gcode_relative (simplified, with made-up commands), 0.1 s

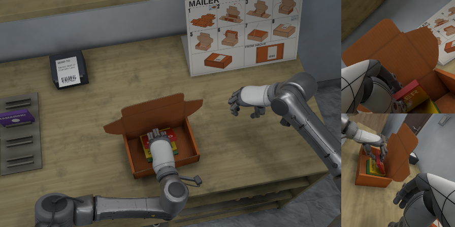R 607 -398 171, 0 0 -100, 52 86 0, 36, tips 14 25 134, 25 77 135, 6 77 135, -11 78 131. L 605 -119 86, 61 5 -79, -79 -6 -61, 9, tips 16 -36 135, 26 -61 136, 7 -62 135, -11 -62 131. Base. Camera 162 -68 1298, 40 -8 -91, -20 -98 0

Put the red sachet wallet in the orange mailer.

T1 G91 G1 X0.0 Y0.0 Z0.0 A0.0 B0.0 C0.0 S36.2
T2 G91 G1 X0.0 Y0.0 Z0.0 A0.0 B0.0 C0.0 S0.0
T2 M100 (thumb) 0.0 4.5 1.5
T2 M100 (index) 1.1 -1.5 0.4
T2 M100 (middle) 0.6 -1.4 0.5
T2 M100 (ring) -0.2 -1.5 0.7
